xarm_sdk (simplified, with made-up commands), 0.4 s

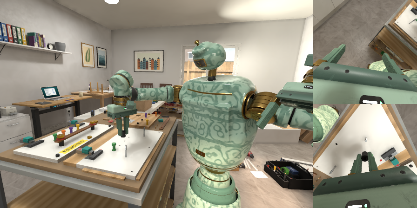R 548 -108 133, -1 0 -100, 99 15 -1, 18. L 370 372 254, 54 -22 -81, -38 -92 -1, 110. Base. Camera 798 458 376, -58 -79 -20, -81 59 2
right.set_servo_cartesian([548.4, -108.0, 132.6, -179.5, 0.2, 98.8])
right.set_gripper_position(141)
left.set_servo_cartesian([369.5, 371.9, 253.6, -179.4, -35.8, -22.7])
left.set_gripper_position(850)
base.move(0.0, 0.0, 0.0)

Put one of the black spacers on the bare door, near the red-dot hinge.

right.set_servo_cartesian([554.9, -73.4, 124.5, -179.9, 0.1, 103.8])
right.set_gripper_position(1)
left.set_servo_cartesian([369.7, 372.1, 253.6, -179.5, -35.8, -22.7])
base.move(0.0, 0.1, 0.0)
